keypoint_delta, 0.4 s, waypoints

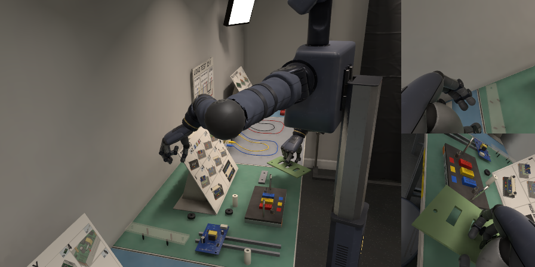R 393 735 1442, 0 100 0, -76 0 -65, 16, tips 18 25 107, 18 66 108, 6 45 63, -10 43 56, -22 41 51. L -107 509 1081, 0 100 0, 100 0 -6, 26, tips 15 -26 124, 23 -68 125, 6 -68 125, -10 -40 66, -21 -39 60. Base. Camera 822, -2 36 93, 100 5 0

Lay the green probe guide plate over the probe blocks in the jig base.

R492475491480500495518500504t501514494i503485492m500499501r500499500l501500500 L500500500505500499496500500t500500500r500500500l500500500 B500500500
